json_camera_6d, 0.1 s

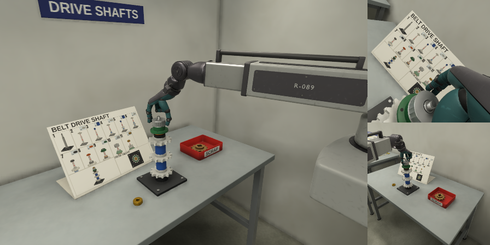R -101 -7 879, 2 94 34, -87 -15 48, 68, tips 15 6 122, 23 88 123, 7 89 123, -9 31 78, -18 32 70. Base. Camera 560, -1 -94 -33
{"arm": {"position": [-0.101, -0.007, 0.879], "rotation": [-0.499, 0.301, -0.813, -0.866, -0.152, 0.476], "gripper": 0.068, "thumb": [0.015, 0.006, 0.122], "index": [0.023, 0.088, 0.123], "middle": [0.007, 0.089, 0.123], "ring": [-0.009, 0.031, 0.078], "little": [-0.018, 0.032, 0.070]}, "base": [0.000, 0.000, 0.000]}

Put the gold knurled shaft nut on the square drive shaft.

{"arm": {"position": [-0.102, -0.025, 0.871], "rotation": [-0.499, 0.301, -0.813, -0.866, -0.152, 0.476], "gripper": 0.053, "thumb": [0.015, 0.015, 0.122], "index": [0.023, 0.081, 0.123], "middle": [0.007, 0.080, 0.123], "ring": [-0.009, 0.031, 0.078], "little": [-0.018, 0.032, 0.070]}, "base": [0.000, 0.000, 0.000]}
